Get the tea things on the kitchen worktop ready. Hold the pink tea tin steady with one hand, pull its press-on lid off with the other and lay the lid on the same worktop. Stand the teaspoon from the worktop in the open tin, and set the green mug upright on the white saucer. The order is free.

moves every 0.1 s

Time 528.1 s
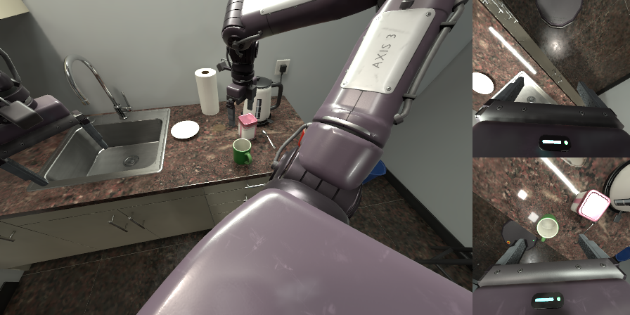C550 R505587375500600500556500583110e559496324 L412567304500600500444500417110e442488224

R500499498500500500495 L500499498
R502500496501501501500
R504502493503502503500
R505512490506504506500
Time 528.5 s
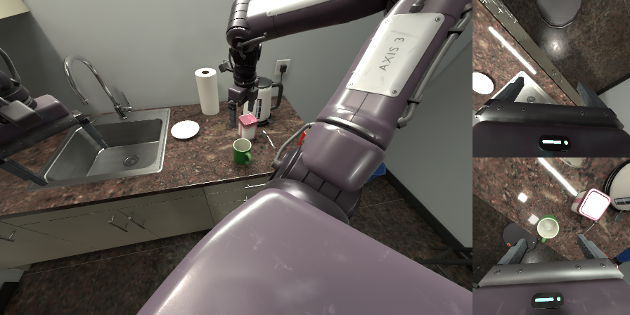C550 R506589374497600503558499581105e563498322 L412567304500600500444500417110e443488224

R506525488509507510500
R505536489511508513500
R502543491511508513500e529523491
R500539493508507511500e517515495 L500500499
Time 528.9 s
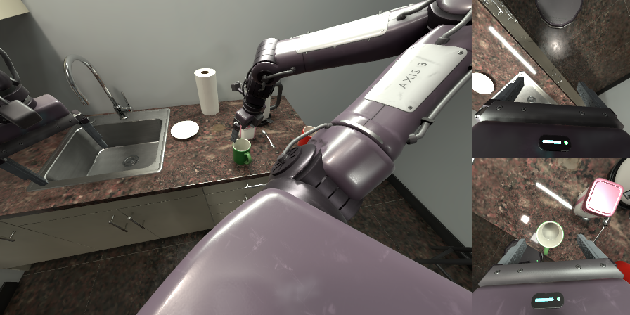C550 R507605370480596519568499574105e577508318 L412567305500600500444500417110e442488224

R500527495506505508500
R500515497
R500505497501501501500
R501500498
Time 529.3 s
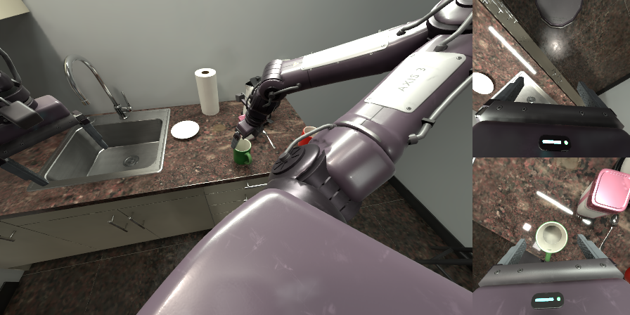C550 R507611369476594524570500571105e581511317 L412567305500600500444500417110e442488224

hold
hold
hold
hold
R500498498
